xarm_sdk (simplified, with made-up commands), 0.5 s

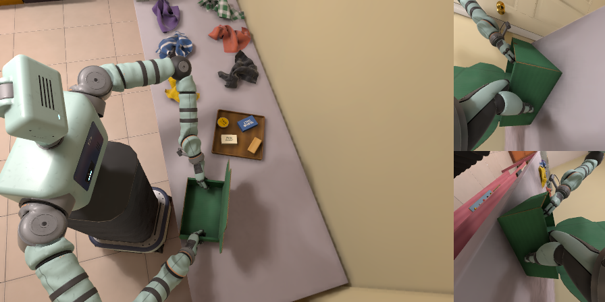R 460 -184 28, 47 5 -88, 4 100 9, 4, tips 11 47 102, 18 62 105, 4 64 105. L 452 75 26, 48 -4 -88, -14 98 -12, 3, tips 9 -46 102, 17 -60 105, 4 -63 105. Base. Camera 456 -302 1180, 5 42 -91, 99 9 10
right.set_servo_cartesian([460.3, -183.8, 27.7, 174.5, 27.7, 174.9])
right.set_gripper_position(37)
right.move_thumb(11.4, 47.0, 102.1)
right.move_index(18.0, 62.3, 104.7)
right.move_middle(4.3, 63.9, 104.9)
left.set_servo_cartesian([451.7, 75.3, 25.6, -172.4, 27.7, -168.3])
left.set_gripper_position(34)
left.move_thumb(8.9, -45.9, 102.2)
left.move_index(17.3, -60.2, 104.5)
left.move_middle(4.0, -63.2, 104.6)
base.move(0.0, 0.0, 0.0)

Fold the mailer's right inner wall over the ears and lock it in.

right.set_servo_cartesian([457.9, -185.1, 27.5, 173.8, 27.7, 175.0])
right.set_gripper_position(0)
right.move_thumb(17.4, 76.0, 82.1)
right.move_index(17.3, 46.8, 101.1)
right.move_middle(3.4, 54.2, 102.2)
left.set_servo_cartesian([450.1, 74.3, 21.6, -172.8, 28.0, -168.6])
left.set_gripper_position(0)
left.move_thumb(18.4, -75.0, 83.1)
left.move_index(17.1, -41.8, 98.4)
left.move_middle(4.0, -53.8, 102.2)
base.move(3.2, 0.8, -0.5)
